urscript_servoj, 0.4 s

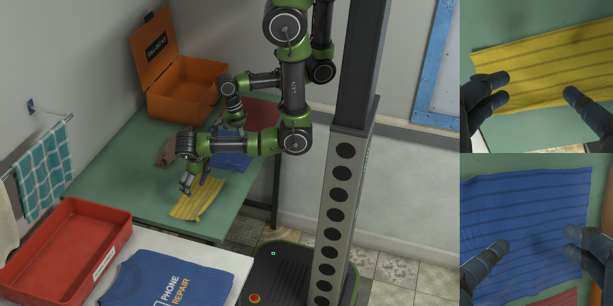R joints -30 -10 99 12 -107 31, 356 -60 87, 31 1 -95, 95 1 31, 56, tips 0 -37 146, 12 36 147, -12 36 146. L joints 14 -14 99 34 -101 55, 361 228 75, 13 2 -99, -33 -94 -6, 57, tips 0 37 146, 12 -36 147, -12 -36 147. Torso joints 799. Base. Camera -278 1647 1401, 27 -75 -60, -94 -34 1
servoj([-0.5291, -0.1715, 1.7245, 0.2012, -1.8760, 0.5460]) # right
rq_move(141) # right
set_thumb([0.000, -0.037, 0.146]) # right
set_index([0.012, 0.036, 0.147]) # right
set_middle([-0.012, 0.036, 0.146]) # right
servoj([0.2480, -0.2478, 1.7305, 0.5889, -1.7550, 0.9652]) # left
rq_move(140) # left
set_thumb([0.000, 0.037, 0.146]) # left
set_index([0.012, -0.036, 0.147]) # left
set_middle([-0.012, -0.036, 0.147]) # left
set_torso([0.799])
set_base([0.000, 0.000, 0.0000])

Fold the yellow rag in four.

servoj([-0.3777, -0.2129, 1.7626, 0.1444, -1.9037, 0.3946]) # right
rq_move(134) # right
set_thumb([0.000, -0.038, 0.146]) # right
set_index([0.012, 0.038, 0.147]) # right
set_middle([-0.012, 0.038, 0.146]) # right
servoj([0.1924, -0.2575, 1.7155, 0.6769, -1.5902, 1.2680]) # left
rq_move(133) # left
set_thumb([0.000, 0.040, 0.146]) # left
set_index([0.012, -0.038, 0.147]) # left
set_middle([-0.012, -0.037, 0.147]) # left
